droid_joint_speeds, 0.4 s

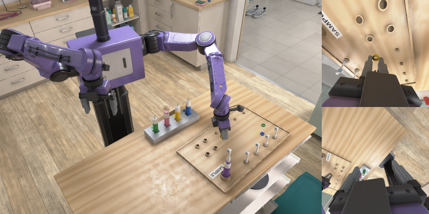R joints 152 28 46 94 109 104 -137, 475 -159 367, 0 0 -100, -57 -82 0, 94. L joints 103 46 58 80 -63 -84 -58, 596 347 75, 9 16 -98, -91 41 -1, 20. Torso joints 787. Base. Camera 1244 -270 1004, -69 32 -65, 46 89 -5

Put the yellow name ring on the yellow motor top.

[0.00, 0.00, 0.00, 0.00, 0.00, 0.00, 0.00, 0.00, 0.55, 0.26, -0.23, 0.90, 0.22, -0.34, 1.27, 1.00, 0.000, 0.000, 0.000, 0.000]
